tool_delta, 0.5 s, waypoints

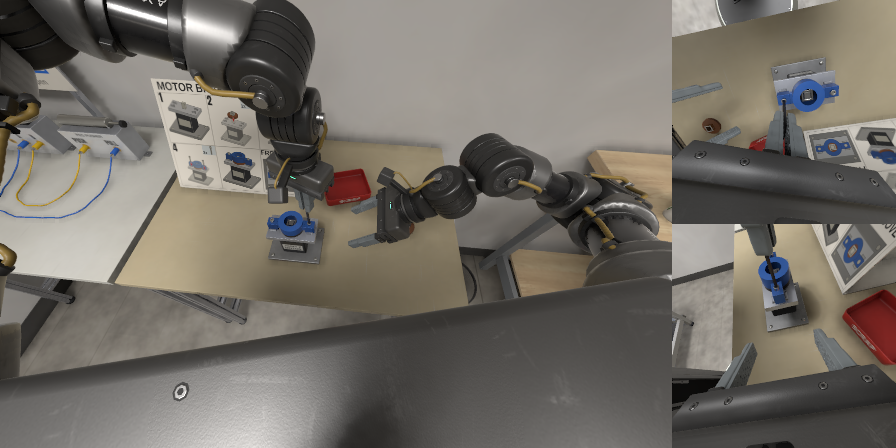R 46 474 279, -73 68 8, 11 0 99, 80. L -63 411 295, 0 100 0, -87 0 49, 5. Base. Head -8 59. Camera 1466, 0 86 51, 100 0 0

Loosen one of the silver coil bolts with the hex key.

R500500500 L500500492500500558495 B500500500
